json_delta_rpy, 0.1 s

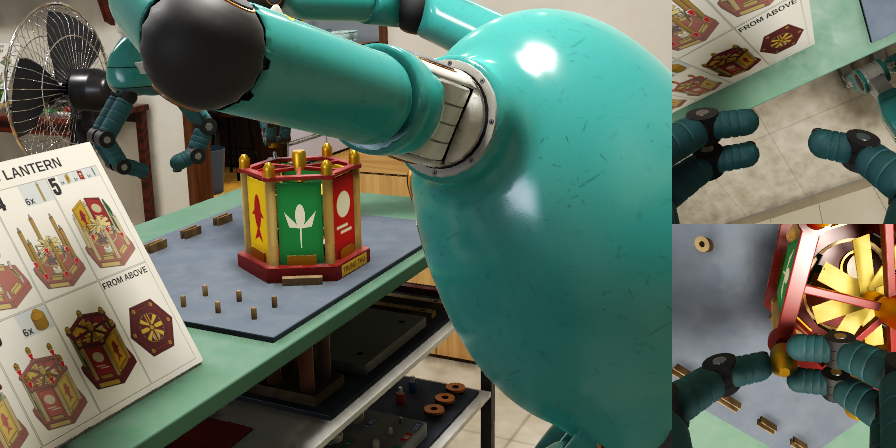R 493 -121 191, -5 4 -100, -73 68 7, 8, tips 0 -15 130, 12 10 131, -12 9 131. L 326 356 250, 0 1 -100, -48 -88 -1, 29, tips 0 24 130, 12 -23 131, -12 -23 131. Base. Camera -325 1108 445, 48 -84 -26, -87 -49 -4

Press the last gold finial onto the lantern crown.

{"right": {"position": {"x": 0.0, "y": -0.8, "z": -3.2}, "grip": 0.00}}
